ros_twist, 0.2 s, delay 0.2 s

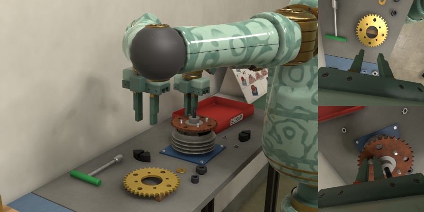R 418 -25 956, 0 0 -100, -99 12 0, 12. L 359 306 1051, 0 0 -100, -100 1 0, 34. Base. Camera -196 1081 1402, 53 -79 -32, -83 -56 0

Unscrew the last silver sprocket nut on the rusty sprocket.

right_twist: {linear: {x: 0.002, y: 0.002, z: -0.004}, angular: {x: 0.00, y: 0.00, z: 0.00}}
right_gripper: {position: 0.022}
left_twist: {linear: {x: 0.000, y: 0.000, z: 0.000}, angular: {x: 0.00, y: 0.00, z: 0.00}}
left_gripper: {position: 0.034}
cmd_vel: {linear: {x: 0.000, y: 0.000}, angular: {z: 0.00}}
